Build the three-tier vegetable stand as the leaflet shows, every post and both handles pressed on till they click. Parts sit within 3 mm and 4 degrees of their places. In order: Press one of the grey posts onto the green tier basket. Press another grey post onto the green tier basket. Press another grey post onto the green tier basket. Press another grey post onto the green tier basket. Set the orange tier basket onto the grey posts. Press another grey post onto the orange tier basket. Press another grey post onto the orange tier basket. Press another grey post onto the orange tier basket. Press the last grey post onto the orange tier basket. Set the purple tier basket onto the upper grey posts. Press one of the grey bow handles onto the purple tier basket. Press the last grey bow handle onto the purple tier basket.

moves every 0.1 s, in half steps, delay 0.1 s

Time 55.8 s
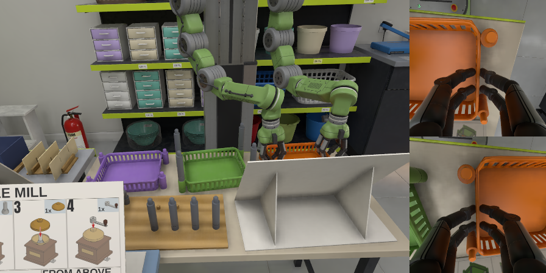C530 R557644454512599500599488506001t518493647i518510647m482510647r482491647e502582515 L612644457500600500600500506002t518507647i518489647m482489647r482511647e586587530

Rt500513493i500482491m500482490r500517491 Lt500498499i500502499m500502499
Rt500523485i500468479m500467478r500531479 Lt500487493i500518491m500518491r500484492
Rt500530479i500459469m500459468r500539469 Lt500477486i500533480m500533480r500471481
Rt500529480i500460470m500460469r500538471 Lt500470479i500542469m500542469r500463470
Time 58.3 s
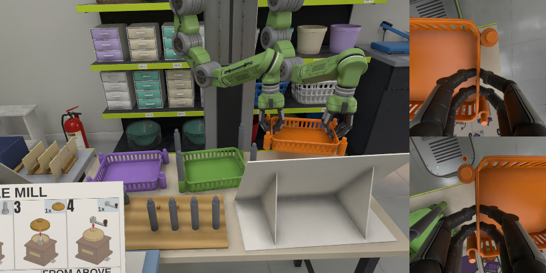C530 R558619469511599497597488478000t518496646i518508646m482507646r482495645e500581524 L612618457499600500598501478000t518504646i518492646m482492646r482504645e587578527

R497476503e500476500 L499476502e500476498
R496462501e500462498 L499460502e500462498
R496452501e501454498 L499450502e501454498
R499442502e501448498 L500442500e501448496
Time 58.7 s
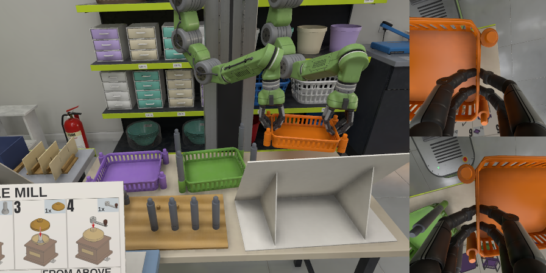C530 R558614470511599498597488479000t518496646i518508646m482507646r482495645e500576524 L612614457499600500598501478000t518504646i518492646m482492646r482504645e587574527

R499444502e501450498 L500442502e501450496
R497452503e501454498 L499452502e500454498
R496454501e500456498 L499454502e500456498
R496456501e500456498 L498454500e501456498
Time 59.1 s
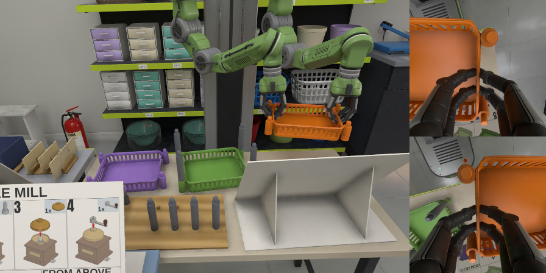C530 R558602470511599497597488478000t518496646i518508646m482507646r482495645e500565524 L612602457499600500598501478000t518504646i518492646m482492646r482504645e587563527

R499456502e500456498 L500454500e501456498
R499458502e500458500 L500458502e500458498
R497466503e500462500 L499466502r500465474e500464500
R497482503e498474500 L499480502e500476500
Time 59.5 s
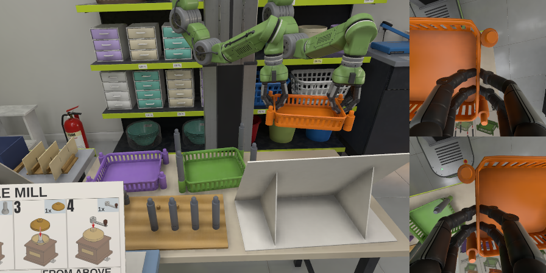C530 R558593470511599497597488478000t518496646i518508646m482507646r482495645e500556524 L612593457499600500598501478000t518504646i518492646m482492646r482504645e587553527

Le500490498
hold
hold
Ri500460469m500460469r500535475
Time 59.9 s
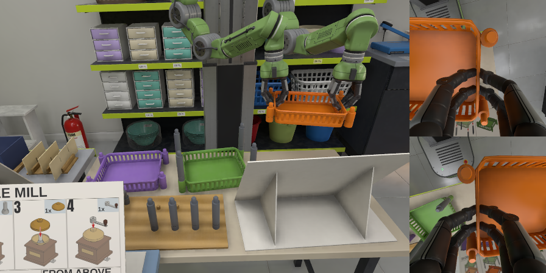C530 R558591470511599497597488478000t518496646i518508646m482507646r482495645e499552524 L612591457499600500598501478000t518504646i518492646m482492646r482504645e587550527

hold
B501498501
B504490506
B508480513
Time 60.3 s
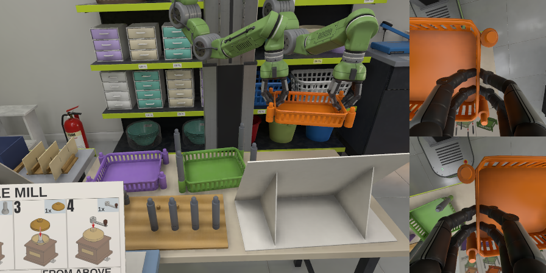C530 R558591470511599497597488479000t518496646i518508646m482507646r482495645e499552524 L612591457499600500598501478000t518504646i518492646m482492646r482504645e586550527

B512470520
B516461525
R489498498 B519453530
B522447534
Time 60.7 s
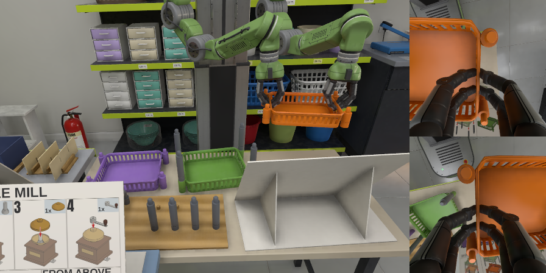C530 R552591466511599498598488484000t518496646i518508646m482507646r482495645e489552517 L606591457499600500599501483000t518504646i518492646m482492646r482504645e576550524

B524443537
B525440539
B526440540
B526441539
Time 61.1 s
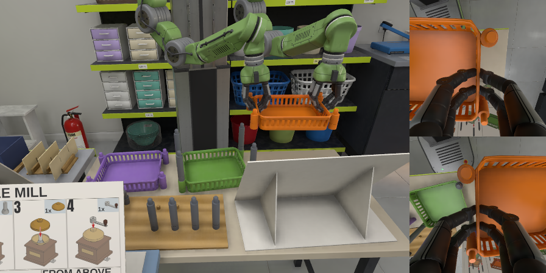C530 R538591457512599499599488495000t518496646i518508646m482507646r482495645e471552501 L593591454499600500600501494000t518504646i518492646m482492646r482504645e557550518

Lt500471480r500466475 B524443537
B522447534
B519454531
B516461526
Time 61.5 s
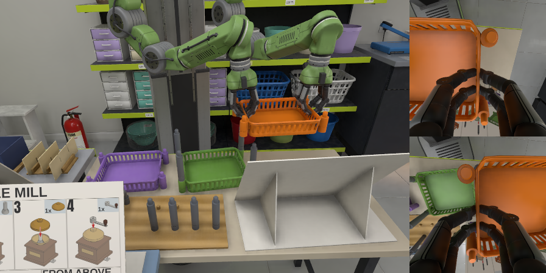C530 R526591446512599501599488506000t518496646i518508646m482507646r482495645e455552482 L581591449499600500600501506000t518504646i518492646m482492646r482504645e538550509

L504498506500500500500 B512470519
B508480513
B504491506
hold
